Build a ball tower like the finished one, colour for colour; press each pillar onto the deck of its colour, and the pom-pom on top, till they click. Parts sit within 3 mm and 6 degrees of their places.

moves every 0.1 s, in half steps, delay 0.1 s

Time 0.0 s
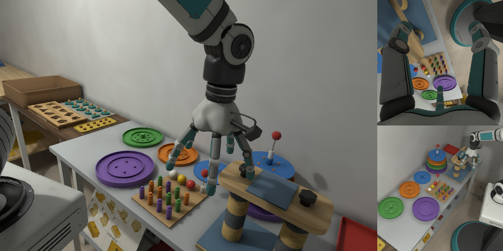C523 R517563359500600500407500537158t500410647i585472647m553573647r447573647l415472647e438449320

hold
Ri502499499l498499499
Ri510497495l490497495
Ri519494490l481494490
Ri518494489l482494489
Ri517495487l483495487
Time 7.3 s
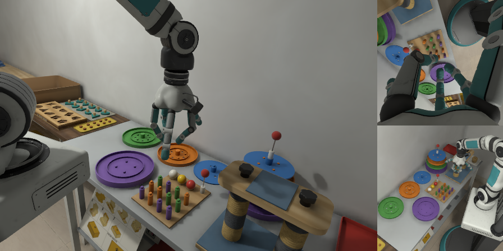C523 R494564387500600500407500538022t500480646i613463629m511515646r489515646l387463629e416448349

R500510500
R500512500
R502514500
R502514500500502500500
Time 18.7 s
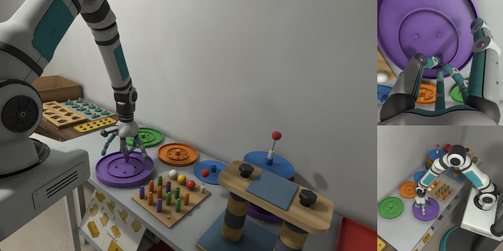C523 R444624460500600500509500600012t500487645i589471645m508511645r492512645l411471645e430474409

R500514496
R500512496
R502508498
R502504498
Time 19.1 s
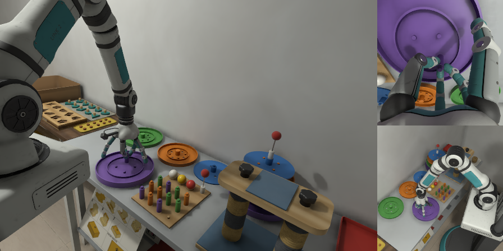C523 R444626460500600500509500600012t500487645i589471645m508511645r492512645l411471645e431475410

hold
hold
R502510498
R502518498
R500524496
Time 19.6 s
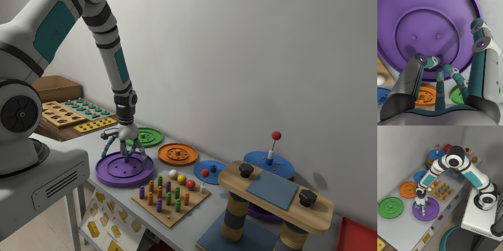C523 R444627460500600500509500600011t500487645i589471645m508511645r492512645l411471645e431476411

R500530496t500523484r513482486
R504530498t500525482m486482485r513481485
Rt500526481m486481485
Rr514480485
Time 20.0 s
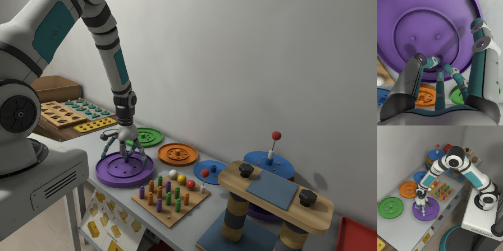C523 R444627460500600500509500600011t500486644i589471645m508510644r493511644l411471645e431476411

Rt500526481m485481485
hold
R504518498
R504508498
R504500498
R504492498
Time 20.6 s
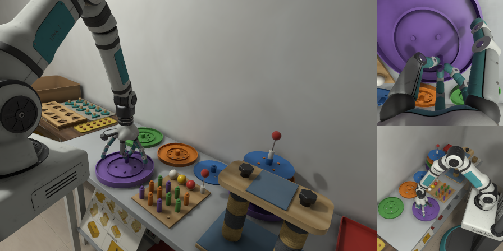C523 R444627460500600500509500600011t500486645i589471645m509511645r493511645l411471645e431476410

R504492498
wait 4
Rt500514492m492490493r507490493
R504496498t500499500m500499500r500499500
Rm500501500r500501500
Rr500501500
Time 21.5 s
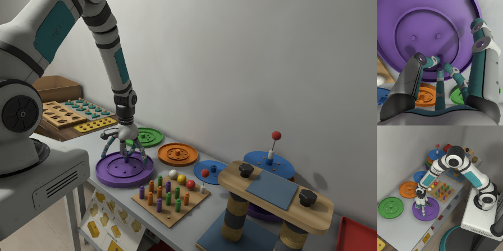C523 R444626460500600500509500600013t500485646i589471645m509511646r492511646l411471645e431475410

Rt500500499m500501499r499501499
hold
R500490498t500498499m500502499r498502500
R500478496t500498499m500502499
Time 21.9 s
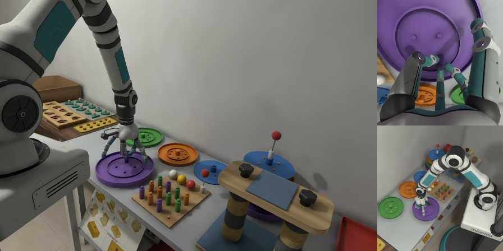C523 R445626460500600500509500600017t500483645i589471645m511513646r492513645l411471645e431475410

R505462488t500498500
R515450477i509497495m501502501r498502501l491497495
R531448457500506500500t500499502i515495491m501502502r498502501l485495491
R543454434500512500500t500498502i518494488m501502502r498502501l482494488
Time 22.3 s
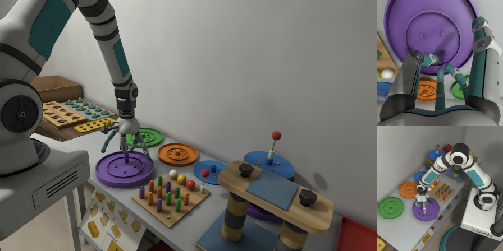C523 R448616455500600500511500599022t500480645i597468641m512515646r489515646l403468641e431468402

R553466419500518500500r498502500l486496490
R558476414500520500500i509497493m500501500l491497493
R558484414500520500500i506498495m500501500r499501500l495499495
R558488414500522500500l497499497
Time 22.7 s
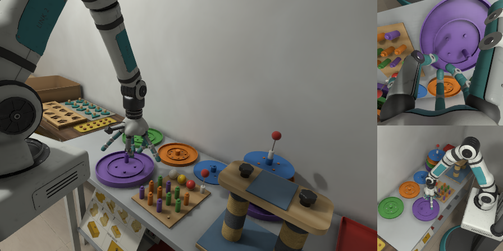C523 R459611437500600501524499597026t500479647i611463631m512517647r488517646l389464631e435461389

R558494412498522500500
R558498412498522500500i501500499
R558500412498522500500
R558504412500520498500
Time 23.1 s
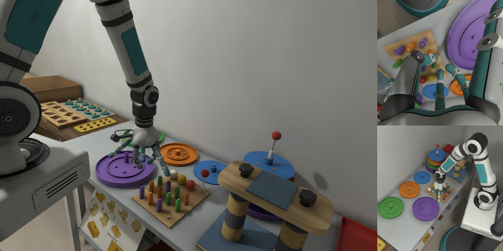C523 R472610418499600500540500591026t500479647i611464631m512517647r488517646l387463629e440458380

R558510414500520498500i502499498
R555516415498518500500
R550522425498512500500
R541526440498506498500i501500499
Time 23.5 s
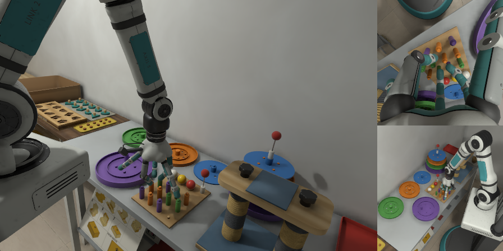C523 R483613401499600501552500586026t500479647i612463630m512517647r488517646l387463629e448459374

R524526462
R510522481
R503512494i502500498
R500504498
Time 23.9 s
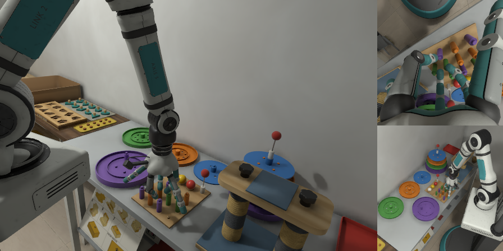C523 R487618395500600500552500585026t500479647i611464631m512517647r488517646l387463629e453462374

hold
hold
Ri503499497
hold
hold
Ri502499498
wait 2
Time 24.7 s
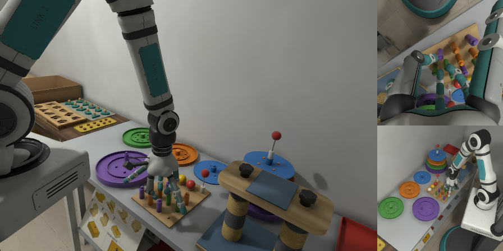C523 R487618395500600500552500585026t500479647i613463629m512517647r488517646l387463629e453462374

hold
R500522500
R500542500
R500544498i499500500
R500532498502500500500t500502500m499498500r500499500
